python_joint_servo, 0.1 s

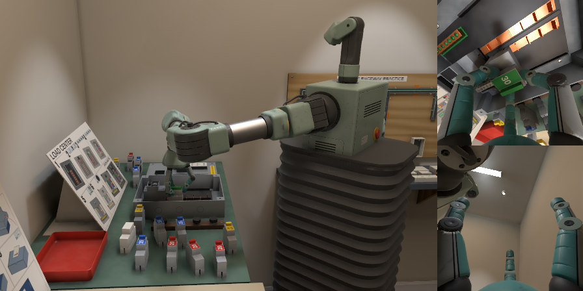R joints -19 20 -11 136 -151 -78 -24, 205 -202 345, -1 15 99, 90 -43 8, 142, tips 0 -82 147, 71 41 147, -71 41 147. L joints 71 67 -76 108 -133 107 -130, 439 392 78, 1 1 -100, -71 -70 -2, 39, tips 0 26 144, 25 -14 145, -24 -14 145. Torso joints 389. Base. Camera -471 1224 604, 62 -73 -29, -76 -65 1
right.servo_j([-0.336, 0.356, -0.186, 2.369, -2.631, -1.359, -0.417])
right.gripper.move(0.142)
right.move_thumb(0.000, -0.082, 0.147)
right.move_index(0.071, 0.041, 0.147)
right.move_middle(-0.071, 0.041, 0.147)
left.servo_j([1.246, 1.178, -1.335, 1.884, -2.322, 1.870, -2.266])
left.gripper.move(0.039)
left.move_thumb(0.000, 0.026, 0.144)
left.move_index(0.025, -0.014, 0.145)
left.move_middle(-0.024, -0.014, 0.145)
torso.move(0.389)
base.move(0.000, 0.000, 0.000)

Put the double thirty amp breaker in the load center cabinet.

right.servo_j([-0.329, 0.354, -0.188, 2.365, -2.633, -1.353, -0.418])
left.servo_j([1.209, 1.169, -1.339, 1.865, -2.325, 1.824, -2.252])
left.gripper.move(0.025)
left.move_thumb(0.000, 0.002, 0.132)
left.move_index(-0.012, 0.003, 0.121)
left.move_middle(0.012, 0.003, 0.122)
